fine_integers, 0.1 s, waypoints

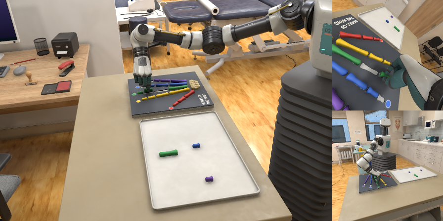R 471 -574 838, 0 -1 -100, 54 84 0, 0, tips 15 36 124, 16 57 126, 7 45 63, -10 43 56, -22 42 51. Base. Camera 1148 429 1458, -52 -68 -52, -77 63 -6
47092,-57410,83839,8812,30099,-73,0,1517,3570,12396,1615,5666,12560,672,4462,6328,-1005,4264,5589,-2203,4237,5087,0,0,0

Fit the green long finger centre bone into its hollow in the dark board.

47063,-57336,83849,8814,30091,-80,87,1628,4694,12031,1796,4528,12167,670,4459,6311,-956,4138,5692,-2151,4194,5114,-41,-56,5
